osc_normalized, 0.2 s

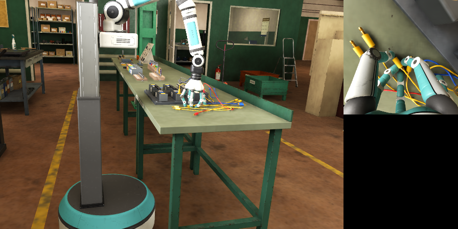R 465 -194 876, -8 2 -100, 98 -21 -8, 94, tips 0 -36 147, 13 -3 147, 60 83 140, -16 21 146, -12 -3 146. Base. Camera -78 -1717 1259, 26 93 -26, 97 -26 4

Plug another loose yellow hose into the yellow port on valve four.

[0.000, 0.000, 0.000, 0.000, 0.000, 0.000, -0.19, 0.000, 0.000, 0.000, 0.000, 0.000, 0.000, 0.000, 0.000, 0.000, 0.000, 0.000, 0.000, 0.000, 0.000, 0.000, 0.000, 0.000, 0.000]
